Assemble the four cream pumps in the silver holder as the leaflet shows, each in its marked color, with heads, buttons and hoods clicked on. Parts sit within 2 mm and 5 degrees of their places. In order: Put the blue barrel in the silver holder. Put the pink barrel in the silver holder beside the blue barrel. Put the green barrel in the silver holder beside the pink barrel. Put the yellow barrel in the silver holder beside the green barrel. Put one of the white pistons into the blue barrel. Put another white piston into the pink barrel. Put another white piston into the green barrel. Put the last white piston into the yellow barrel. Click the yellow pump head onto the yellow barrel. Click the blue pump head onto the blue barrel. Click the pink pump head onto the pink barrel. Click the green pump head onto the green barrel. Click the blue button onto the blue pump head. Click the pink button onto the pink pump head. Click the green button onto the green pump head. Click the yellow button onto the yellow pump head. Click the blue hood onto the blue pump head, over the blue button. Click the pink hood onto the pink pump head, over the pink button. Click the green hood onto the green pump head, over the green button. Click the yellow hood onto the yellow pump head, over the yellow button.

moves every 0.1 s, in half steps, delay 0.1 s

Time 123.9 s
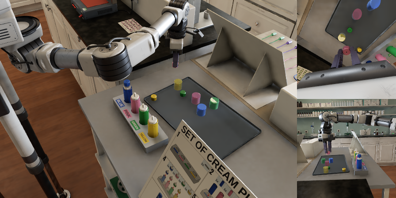C542 R516660477500600500489500401024e466604402

R413496422
R411502420
R411502420
R410502421
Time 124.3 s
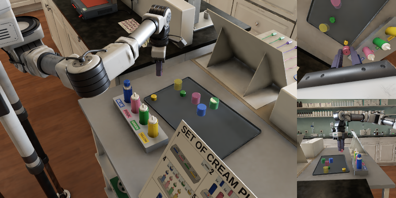C542 R496659459500600500489500401024e451603384

R413500422
R421502430
R436502442
R456504460500500500500
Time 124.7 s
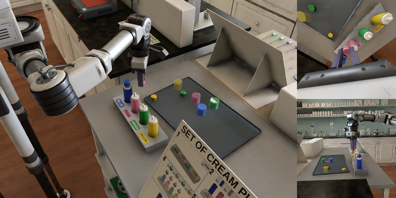C542 R482659446500600500489500401024e434604371

R474506476
R488506489
hold
hold
